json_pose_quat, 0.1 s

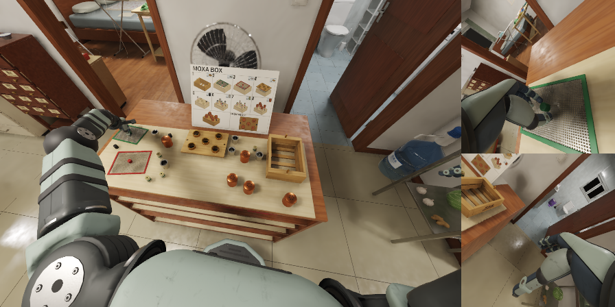R 345 -459 288, 1 -1 -100, 100 -4 1, 81, tips 13 -10 103, 18 89 104, 3 90 105, -11 90 102. L 574 639 27, 0 1 -100, -80 -60 0, 14, tips 12 -21 104, 13 -58 105, 6 -37 62, -9 -34 56. Base. Head 11 54. Camera 125 15 615, 57 11 -81, 19 -98 0
{"right": {"position": [0.345, -0.459, 0.288], "rotation": [0.004, 0.722, 0.692, 0.000], "gripper": 0.081, "thumb": [0.013, -0.010, 0.103], "index": [0.018, 0.089, 0.104], "middle": [0.003, 0.090, 0.105], "ring": [-0.011, 0.090, 0.102]}, "left": {"position": [0.574, 0.639, 0.027], "rotation": [0.003, -0.895, 0.446, 0.000], "gripper": 0.014, "thumb": [0.012, -0.021, 0.104], "index": [0.013, -0.058, 0.105], "middle": [0.006, -0.037, 0.062], "ring": [-0.009, -0.034, 0.056]}, "base": [0.000, 0.000, 0.000], "head": [0.187, 0.948]}

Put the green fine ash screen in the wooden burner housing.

{"right": {"rotation": [0.004, 0.722, 0.692, 0.001]}, "left": {"position": [0.575, 0.639, 0.028], "rotation": [0.006, -0.895, 0.446, 0.003], "index": [0.012, -0.058, 0.105], "middle": [0.005, -0.036, 0.063]}}
